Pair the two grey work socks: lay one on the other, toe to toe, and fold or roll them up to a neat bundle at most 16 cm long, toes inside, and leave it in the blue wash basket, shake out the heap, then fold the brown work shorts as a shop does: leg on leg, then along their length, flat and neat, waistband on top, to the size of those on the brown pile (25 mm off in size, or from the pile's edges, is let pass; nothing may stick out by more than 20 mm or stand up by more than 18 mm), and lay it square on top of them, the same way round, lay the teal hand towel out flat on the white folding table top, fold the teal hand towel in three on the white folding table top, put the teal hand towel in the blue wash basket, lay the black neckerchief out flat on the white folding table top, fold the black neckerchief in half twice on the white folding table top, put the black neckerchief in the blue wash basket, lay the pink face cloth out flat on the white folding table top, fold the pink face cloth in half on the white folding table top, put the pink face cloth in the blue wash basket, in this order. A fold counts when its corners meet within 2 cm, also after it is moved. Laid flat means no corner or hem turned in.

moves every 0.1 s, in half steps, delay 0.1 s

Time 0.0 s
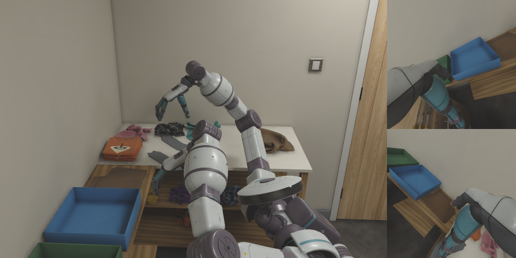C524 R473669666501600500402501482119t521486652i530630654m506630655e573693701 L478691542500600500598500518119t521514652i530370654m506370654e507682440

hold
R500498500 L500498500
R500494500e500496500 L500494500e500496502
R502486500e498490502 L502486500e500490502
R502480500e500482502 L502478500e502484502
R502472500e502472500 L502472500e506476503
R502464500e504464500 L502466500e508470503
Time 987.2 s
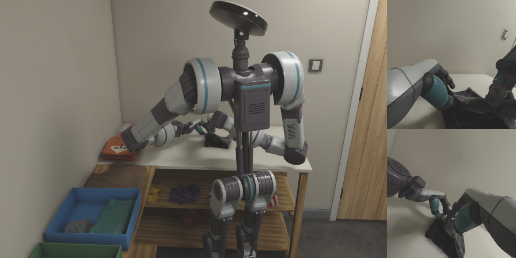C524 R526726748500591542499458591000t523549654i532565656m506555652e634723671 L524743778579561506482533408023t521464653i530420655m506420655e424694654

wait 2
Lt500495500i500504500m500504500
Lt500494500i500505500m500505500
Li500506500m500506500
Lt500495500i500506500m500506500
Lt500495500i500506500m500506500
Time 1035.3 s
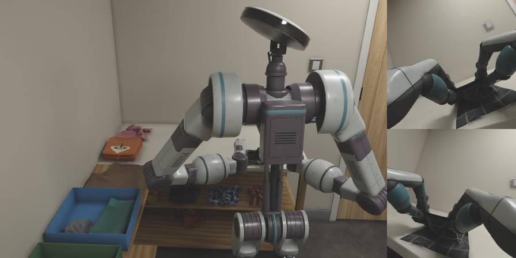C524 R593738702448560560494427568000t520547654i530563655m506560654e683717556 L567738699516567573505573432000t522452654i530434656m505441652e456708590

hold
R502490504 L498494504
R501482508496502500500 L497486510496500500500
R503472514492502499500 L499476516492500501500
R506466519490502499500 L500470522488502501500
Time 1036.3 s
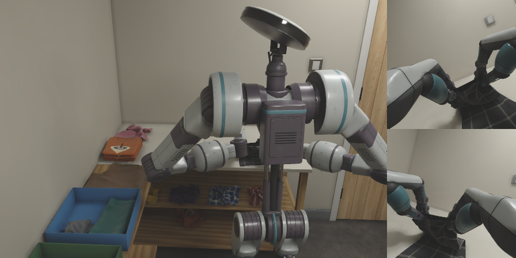C524 R594727709450569553497438578000t520547654i530563655m506560654e706695584 L567727708517577562504562422000t522452654i530434656m505441652e454702601

R507472537484502499500 L500474540484502499500
R506478543484502499500 L500478546484502501500
R506478551484502499500 L499480552484502501500
R503480556484500499500 L499482558484502499500
R503482560484500499500 L498484562484502499500e507466553
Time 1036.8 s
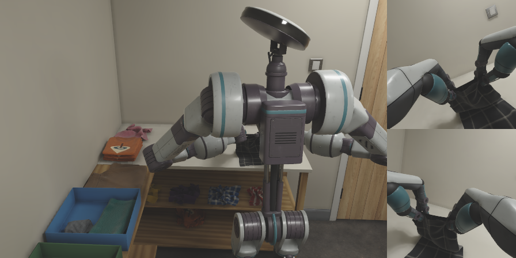C524 R594721720452576544498449586000t520547654i530563655m506560654e709683600 L568722719519584551503551414000t522452654i530434656m505440652e456696612

R505484559484502499500 L497486560484502501500e509464553
R505486555484502499500 L499486554484502501500e510466547
R502490540484500499500 L498490542484502499500e509472539
R504494526486500499500 L497494530488502499500
R504506504494500499500 L498506504496500500500
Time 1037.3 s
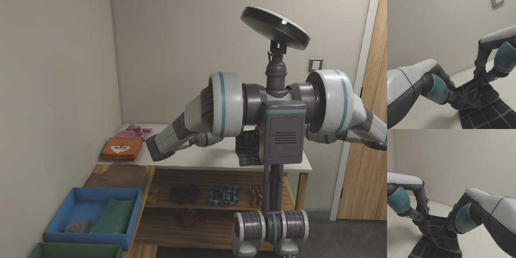C524 R594719731452581534498460592000t520547654i530563655m506560654e708673614 L567720731519590539502540408000t522452654i530434656m505440652e458689623

R505514484506498501500 L500514482506498501500
R505526466512498501500 L501526464512496501500
R508530461516498501500e501544444 L502530456516496501500
R505534462518498500500 L500532456518496502500
R503534464520496500500 L500534460520496502500
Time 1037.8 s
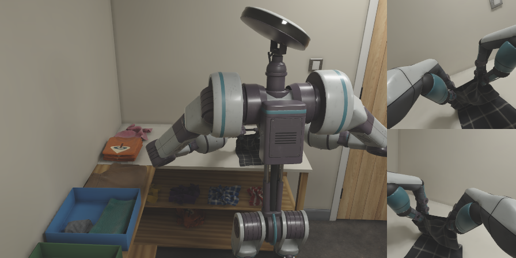C524 R595725724451577541497451587000t520547654i530563655m506560654e708682604 L568725723518586549504549413000t522452654i530434656m505440652e459696614

R503534466520496502500 L497534464520496502500e498532454
R505534466520496502500 L499534464520496502500
R505534466520498502500 L499532464520496502500
R507534466518498502500 L500536460520496502500
R505534464516498501500 L499534462518498502500
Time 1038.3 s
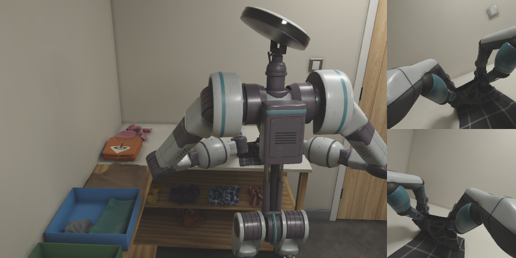C524 R595733716449569552494437578000t520547654i530563655m506560654e701699584 L568733714515576563506563423000t522452654i530434656m505441652e460705602

R505534464516500501500 L501532464514500501500
R507534464514500501500 L501532466512500501500e501516468
R507534464512500501500 L501534464512500501500e503516470
R509530469512502501500 L503530468512500501500e502514472
R509530471510502501500 L502528472510500501500e504514476
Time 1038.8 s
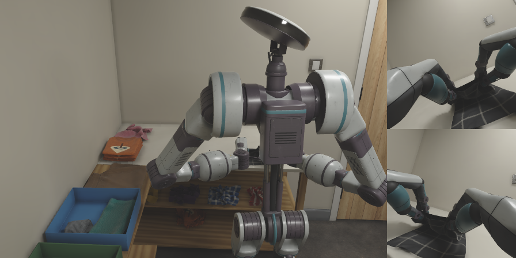C524 R596741707448562559494428570000t520547654i530563655m506560654e683716560 L569741705515569571506571430000t522452654i530434656m505441652e460710593

R506520478508500501500 L500520480508498501500e504510482
R505514486506500501500 L499516486506498501500
R505508494 L499508494
hold
hold
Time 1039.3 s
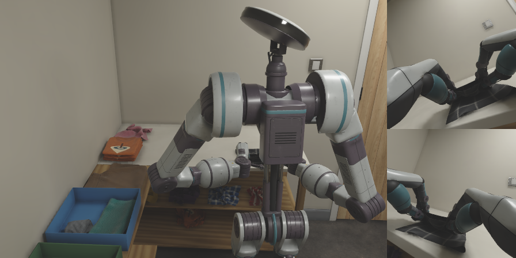C524 R596744704448559562495425566000t520547654i530563655m506560654e671722550 L570744702514565575506575434000t522452654i530434656m505441652e461712591

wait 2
R504502496 L498504496
R505504492 L499506492
R503506490 L499508490498502502500
R503506490 L499506490
R503506490498500502500 L499506490
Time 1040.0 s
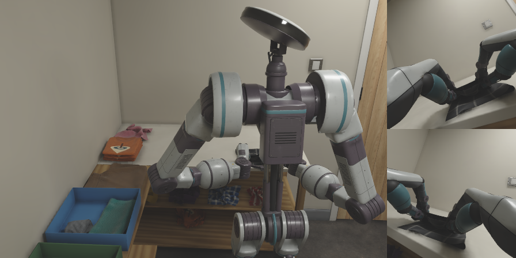C524 R597745702448559562495425566000t520547654i530563655m506560654e669723548 L570745700515566574505574433000t522452654i530434656m505441652e461712590

R503506490 L499506490
L499504494
hold
hold
hold
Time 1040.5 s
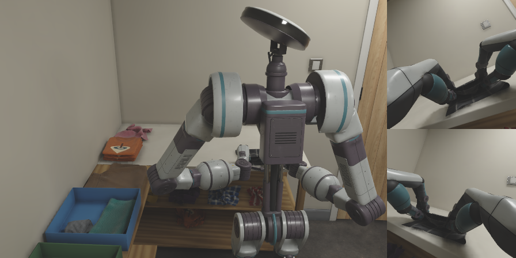C524 R597746700448559561495426567000t520547654i530563655m506560654e669723546 L570746698515566574505574433000t522452654i530434656m505441652e461712588

R502496504t505533486i499479490m500493495 L498498504t503468486i498523490m501505497
R504494504t503516493i500494497m500503498 L498496504t502485493i499505497m501495500
R503494506t502497498i500506498m500513500 L497494506t500504499i499493499m500485502
R501494506500500498500t502489500i501514500m501514501 L497496506t499512499i499491498m500485501
R499494506t501487501i500516500m500517502 L499494506500500498500t499515501i499487499m500484502
R499492506i500512501m500510501 L501494506t500510501i500491500m500492501
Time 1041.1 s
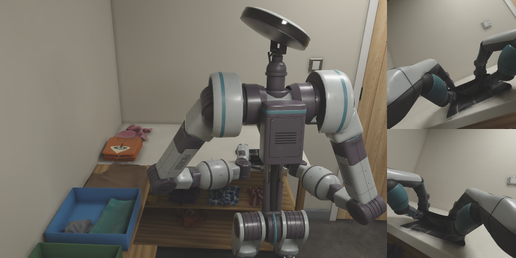C524 R597745701448560562494426567011t522542653i530573654m506573654e672722548 L570745699514566574505574433011t521458653i530427654m506426653e461712589

R497494506t500497500i500503500m500504500 L501494506t500503501
R497494506502500500500 L500494504i501500500
Lt500499500i500501500m500501500
R500498500
hold
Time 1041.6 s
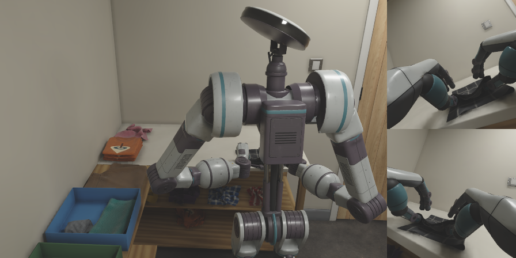C524 R597744703448559562494426567023t522536653i530579655m506580654e672722549 L570744700515566574505574433023t521464654i530421654m506421654e461712589

hold
hold
R500500496 L500500498
R499500492 L501500492
R499500486 L503500484
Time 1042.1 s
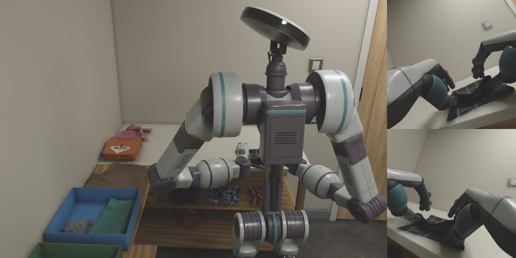C524 R597744702448559562494426567023t522536653i530579655m506580654e672722548 L570744700515566574506574433022t521463654i530421654m506421654e461712589

R500500480 L504500480e497500494
R502502474 L502500476e495500493
R502502472500498502500 L502500474e495500490
R501500470 L503500470
R501498470 L503496470
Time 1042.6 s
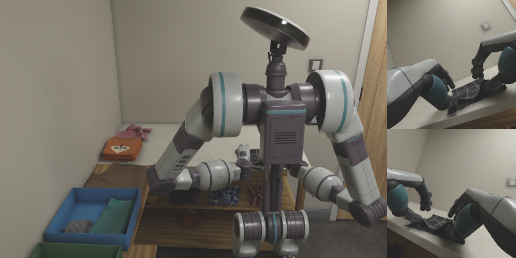C524 R597744695447559562495425566023t522536653i530579655m506580654e671722542 L571743693515565574505574433022t521463654i530421654m506421654e460712586

R501500468 L503498468
R503496468 L503496468
R502492472 L502492472
R504492478498502500500 L502494478498500500500
R503486488494502497500 L501490486494500499500e494496501
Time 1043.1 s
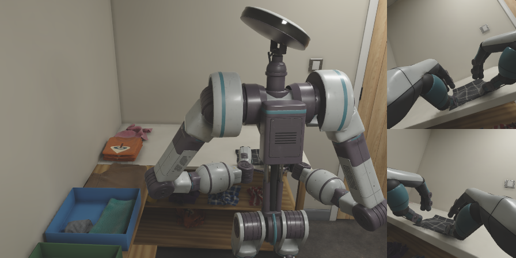C524 R598743688448559561495426567023t522536653i530579655m506580654e672720534 L571742686515566574505574433022t521463654i530421654m506421654e459713582

R505482492488504495500e614446548 L499484492488500499500
R507478495486504495500e638428575 L498480496486500501500
R511478493484504495500 L498478496484500499500
R513476493485504493500 L494474495484500499500
R514468495487504493500 L492468497484500499500
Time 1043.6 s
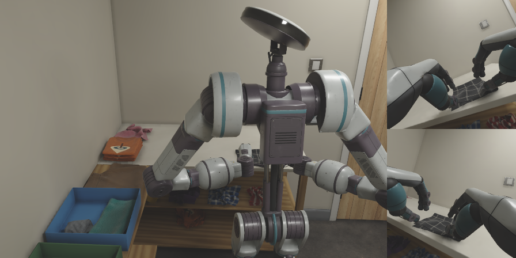C524 R600738686453568556494434575023t522536653i530579655m506580654e702703551 L571737684516574565506565425022t521463654i530421654m506421654e456711584

R510470497487504493500 L492470497486500499500
R510472497488502495500 L494472499488500499500
R510478499490502495500 L494478501490500499500
R508484501492502497500 L496484502e493488513
L498492500496500500500
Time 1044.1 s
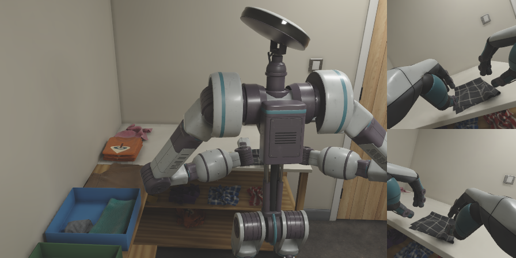C524 R603732685458576550494442582023t522536653i530579655m506580654e714691562 L569731683516580558507558419022t521463654i530421654m506421654e454709586

R500496500
hold
hold
hold
hold
R499502506500500496500t500497500i500503500m500503500 L500504504500502502500t500503500i500497500m500496500
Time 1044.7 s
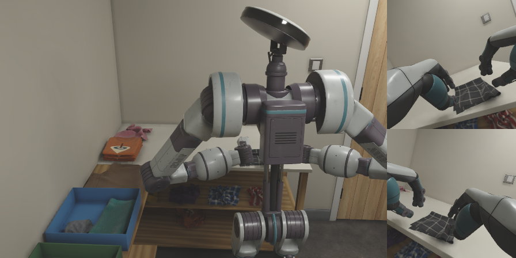C524 R603731685458576550494443582023t522536653i530579655m506580654e714690562 L569731683516580557507557418022t521463654i530421654m506421654e454708587

R497504510501498492500t500496500i500504500m500504500 L499508508500506504500t500504500i500496500
R494508518501498490500e501496532 L499514514499508506500
R494512524501500486500e498498540 L498518520499510508500
R491516529502500482500 L496522524499514510500m500499500
R489514533502498480500 L496522528501516510500
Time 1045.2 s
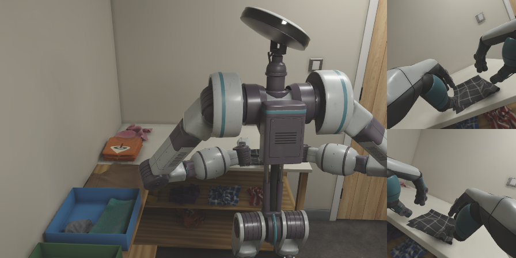C524 R602734689466579551487443581030t521533653i530583655m506583654e713690570 L569735687515582556497557418030t521467654i530417654m506417654e451706590

R489516533502498478500 L496526526499516510500
R489518531502498478500 L498528526499516512500
R489514529502498480500 L498524524499516510500
R492514525501500484500 L498522522499514508500
R494510520501500488500 L499514516499510506500e492482519
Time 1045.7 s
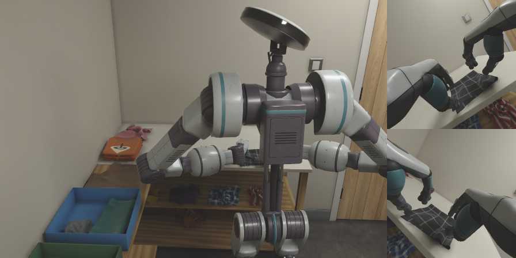C524 R600738698480583552476445580030t521533653i530583655m506584654e710692581 L568741693515583554481556419030t521467653i530417654m506417654e448701595

R495508512501500492500 L499510510500506504500
R499502508501500494500 L499504506500504502500
hold
hold
hold
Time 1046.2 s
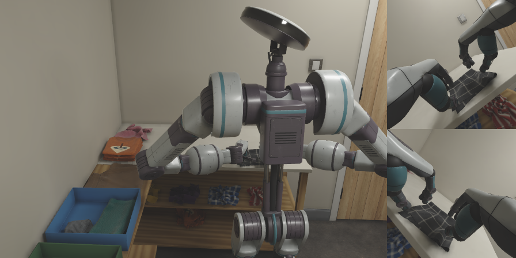C524 R600739699484584552474446580030t521533653i530583655m506584654e708692583 L568743695515584553477555420030t521467653i530417654m506417654e448699597

R500502498 L500502498
R500506498 L500504498
R500510498 L500506498
R500514498500500502500 L500506496
R502516498 L498510496498500500500
R502518498 L498510496
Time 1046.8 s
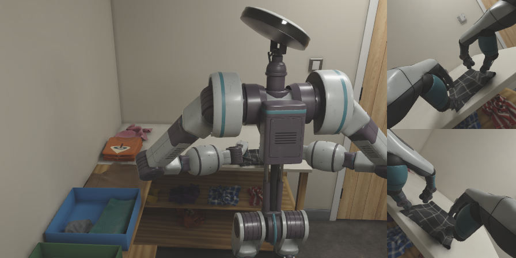C524 R600742699483584552474446580030t521533653i530583655m506584654e708693582 L568744694515584553477555420030t521467653i530417654m506417654e448700596

R500516498 L498510498
R500516498e498502500 L500510496
R500512498
R500508500 L500504498
hold
